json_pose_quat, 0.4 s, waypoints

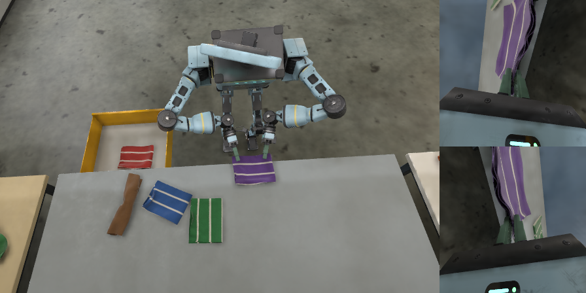R 526 -79 820, 89 23 -40, 41 1 91, 8. L 524 63 822, 89 -24 -40, -41 1 -91, 8. Base. Camera 1039 -141 2000, -45 -2 -89, 5 100 -5
{"right": {"position": [0.526, -0.079, 0.820], "rotation": [0.316, 0.543, 0.637, 0.446], "gripper": 0.008}, "left": {"position": [0.524, 0.063, 0.822], "rotation": [0.313, -0.541, 0.638, -0.450], "gripper": 0.008}, "base": [0.000, 0.000, 0.000]}

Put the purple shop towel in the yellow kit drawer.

{"right": {"position": [0.523, -0.079, 0.815], "rotation": [0.316, 0.544, 0.637, 0.446], "gripper": 0.003}, "left": {"position": [0.522, 0.062, 0.816], "rotation": [0.314, -0.541, 0.638, -0.450], "gripper": 0.003}}
